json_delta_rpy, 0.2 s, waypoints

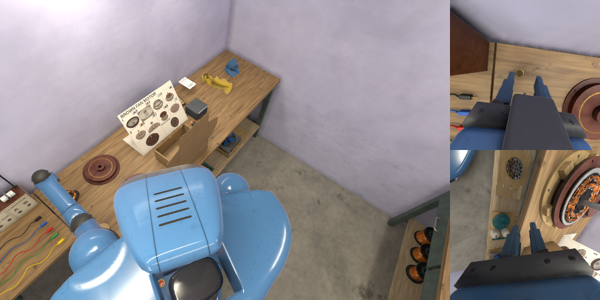R 368 -97 75, 47 22 -86, 48 75 46, 22. L 711 466 72, 37 16 -92, 39 -92 0, 43. Base. Camera -177 44 1380, 45 -35 -83, -47 -88 11

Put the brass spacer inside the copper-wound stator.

{"right": {"position": {"x": -0.1, "y": -0.2, "z": -0.1}}, "left": {"position": {"x": 7.1, "y": 16.5, "z": -6.6}, "rotation": {"roll": 1.0, "pitch": -1.9, "yaw": 0.0}}, "base": {"forward": 0.0, "left": -0.1, "turn_left": 0.0}}
